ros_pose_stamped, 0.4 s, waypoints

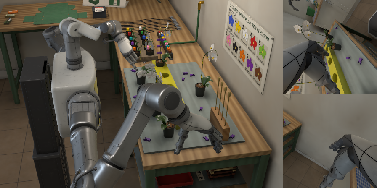R 414 -532 418, 0 0 -100, 100 0 0, 104, tips 9 -10 133, 25 112 135, 7 113 135, -11 113 131. L 352 428 214, 50 5 -87, -9 100 0, 74, tips 9 10 133, 17 -111 135, 6 -49 90, -12 -43 85. Base. Camera 125 -1339 1163, 12 83 -54, 99 -16 -2
right_pose: {position: {x: 0.4135, y: -0.5321, z: 0.4183}, orientation: {x: -0.707, y: -0.707, z: 0.000, w: 0.001}}
right_gripper: {position: 0.1037}
right_thumb: {thumb_x: 0.0088, thumb_y: -0.0100, thumb_z: 0.1331}
right_index: {index_x: 0.0249, index_y: 0.1122, index_z: 0.1349}
right_middle: {middle_x: 0.0065, middle_y: 0.1127, middle_z: 0.1353}
right_ring: {ring_x: -0.0114, ring_y: 0.1131, ring_z: 0.1313}
left_pose: {position: {x: 0.3516, y: 0.4279, z: 0.2135}, orientation: {x: -0.044, y: 0.965, z: 0.013, w: 0.258}}
left_gripper: {position: 0.0741}
left_thumb: {thumb_x: 0.0087, thumb_y: 0.0101, thumb_z: 0.1330}
left_index: {index_x: 0.0171, index_y: -0.1112, index_z: 0.1347}
left_middle: {middle_x: 0.0062, middle_y: -0.0492, middle_z: 0.0897}
left_ring: {ring_x: -0.0115, ring_y: -0.0433, ring_z: 0.0847}
base: {forward: 0.0000, left: 0.0000, turn_left: 0.000}

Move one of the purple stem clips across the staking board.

right_pose: {position: {x: 0.4136, y: -0.5322, z: 0.4182}, orientation: {x: -0.707, y: -0.707, z: 0.000, w: 0.001}}
left_pose: {position: {x: 0.3557, y: 0.4268, z: 0.2099}, orientation: {x: -0.051, y: 0.965, z: 0.010, w: 0.258}}
left_gripper: {position: 0.0687}
left_thumb: {thumb_x: 0.0092, thumb_y: 0.0056, thumb_z: 0.1340}
left_index: {index_x: 0.0159, index_y: -0.1077, index_z: 0.1358}
left_middle: {middle_x: 0.0064, middle_y: -0.0468, middle_z: 0.0805}
left_ring: {ring_x: -0.0112, ring_y: -0.0439, ring_z: 0.0714}
base: {forward: 0.0000, left: -0.0001, turn_left: 0.000}
